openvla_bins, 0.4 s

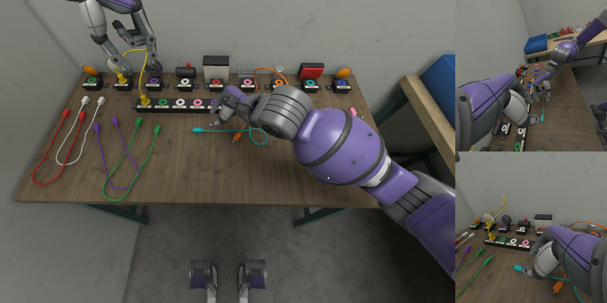R -37 -90 488, -62 35 70, 3 -88 47, 14, tips 15 26 124, 15 67 126, 7 43 74, -10 41 66. L -158 -159 332, 10 66 74, -91 36 -20, 14, tips 15 -26 124, 15 -67 126, 6 -44 75, -10 -40 66. Base. Head 0 62. Camera 483, 0 -47 -88

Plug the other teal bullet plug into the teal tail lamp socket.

111 146 163 129 126 147 37 128 128 128 128 128 128 128 128 128 128 128 128 128 128 128 128 128 128 39 128 128 128 128 128 128 128 128 128 128 128 128 128 128 128 128 128
